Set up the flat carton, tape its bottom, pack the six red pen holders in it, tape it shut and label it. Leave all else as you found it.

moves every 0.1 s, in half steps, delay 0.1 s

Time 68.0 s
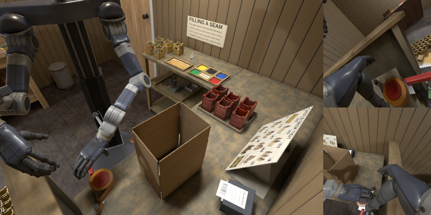C543 R409617332535586538555514418096t515488623i521606624m504607625r487607621l472604602e348616390 L420672353486598485566521572096t515524616i521382616m504382618r487381614l473389598e468639452

R502498503
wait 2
Rt500501500i500499500m500498500r500498500 L502496503t500501500i500499500m500499500r500499499
Rt500505501i500495501m500494500r500494500l500497502 L507482503
Rt500506501i500495501r500494500 L515464504499502498500
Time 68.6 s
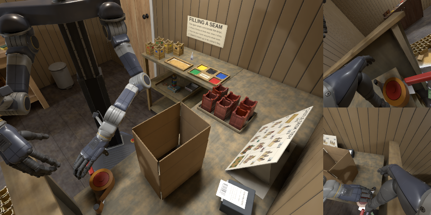C543 R409617332535586538555514418096t515488623i521605624m504606625r488606621l472604602e349615390 L421672353486598485566521572096t515525616i521382616m504382618r487381614l473389598e468638452

Rt500508501i500492501m500494500r500494500l500497502 L525444504497504500500
Ri500493501m500494501r500494500l500497502 L535426505498504501500
Ri500494500m500494500r500494500l500496502 L542412505500506500500
Ri500496500m500495500r500494500l500496502 L543404506499506498500l499497497
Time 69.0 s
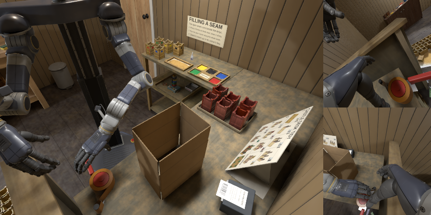C543 R409617332535586538555514418086t515495624i521596626m504598625r488598621l472600605e349615390 L427658354486598484568521570096t515525616i521381616m504381618r487381614l473389597e473634450

Ri500496500m500495500r500494500 L545402505497506500500
Rt500500499i500495500m500495500r500494500l500497501 L548406506497506500500e535454480
Rt500504500m500495500r500494500l500496502 L553408507497506500500
Rt500506500i500496500m500495500r500494501 L559412508497508500500
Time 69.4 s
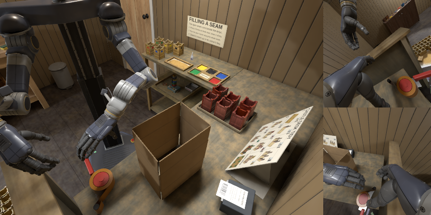C543 R409616332535586538555514418079t515497624i521590626m504591625r488590621l472595607e349615390 L437638354486597482571522566096t515525616i521381616m504381618r487380614l473389597e480625446

Ri500496500m500495500r500494501l501494502 L566420507497510500500
Rt500504500i500495500m500495500r500495500l501491502 L573426507497510500500
Rt500505500i500496500m500495500r500495500 L579438508497510500500
Rt500505500i500495500m500495500r500495500l500495500 L582454509496510498500
